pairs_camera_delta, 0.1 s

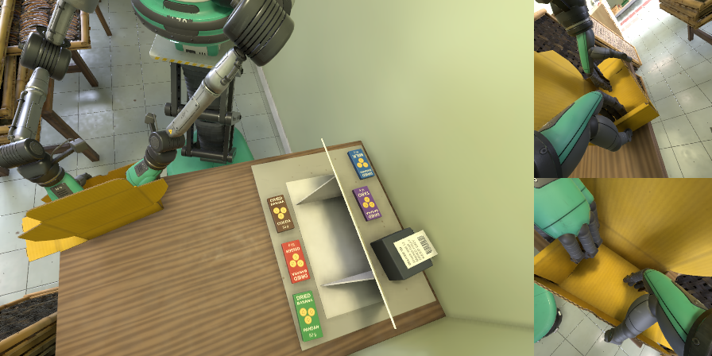R -502 49 716, -16 6 98, 42 91 1, 96, tips 16 -9 123, 21 105 124, 5 106 125, -12 107 122, -32 103 103. L -357 15 745, -10 39 91, 88 -40 26, 24, tips 16 -31 123, 21 -70 126, 4 -71 125, -12 -73 121, -28 -67 109. Base. Camera 1606, 12 -41 -91

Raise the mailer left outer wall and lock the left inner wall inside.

R: position x=-1 y=+2 z=+8 rotation rx=+2.1 ry=+0.2 rz=-0.1 thumb thumb_x=+0 thumb_y=+1 thumb_z=+0 index index_x=+0 index_y=+1 index_z=-1 middle middle_x=-2 middle_y=+10 middle_z=-1 ring ring_x=-4 ring_y=-1 ring_z=+0 little little_x=+12 little_y=+2 little_z=-2 | L: position x=+0 y=+1 z=+1 rotation rx=+0.1 ry=-0.2 rz=+0.0 grip=-5 thumb thumb_x=+0 thumb_y=+0 thumb_z=+0 index index_x=+0 index_y=+4 index_z=-1 middle middle_x=+0 middle_y=+4 middle_z=-1 ring ring_x=+0 ring_y=+0 ring_z=+0 little little_x=+0 little_y=+1 little_z=+0 | base forward=+0 left=+0 turn_left=+0.0
